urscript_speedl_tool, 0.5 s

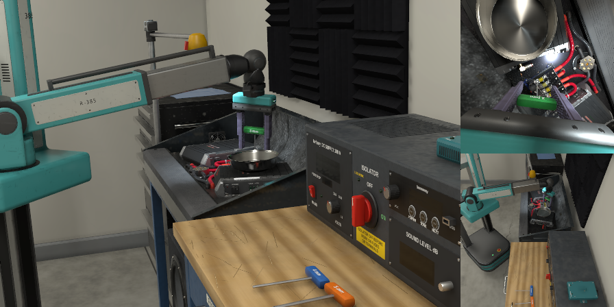R 56 431 2053, -4 100 8, -90 -7 42, 75. Camera 1340, -1 22 98, 100 5 0

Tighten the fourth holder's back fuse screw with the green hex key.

speedl(in_tool([0.000, 0.005, -0.001, 0.01, 0.00, 1.09]), a=5)
rq_move(125)
